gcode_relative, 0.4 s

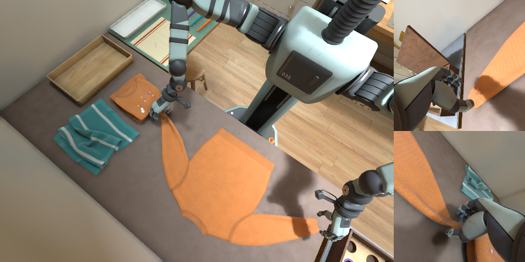R 463 -382 805, 0 0 -100, 92 -39 0, 36, tips 12 15 104, 18 64 105, 3 64 105, -11 64 102. L 450 376 882, 0 0 -100, -78 -62 0, 44, tips 12 -11 104, 18 -67 105, 3 -67 105, -10 -68 102. Base. Camera 711 -55 1616, -33 -18 -93, -61 79 7

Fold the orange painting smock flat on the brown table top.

T1 G91 G1 X0.5 Y1.5 Z25.8 A0.0 B-0.2 C1.4 S35.8
T2 G91 G1 X4.7 Y-40.3 Z7.7 A0.0 B0.1 C-7.8 S42.8
T2 M100 (thumb) -0.1 -1.2 0.0
T2 M100 (index) 0.0 1.2 0.0
T2 M100 (ring) 0.0 1.2 0.0
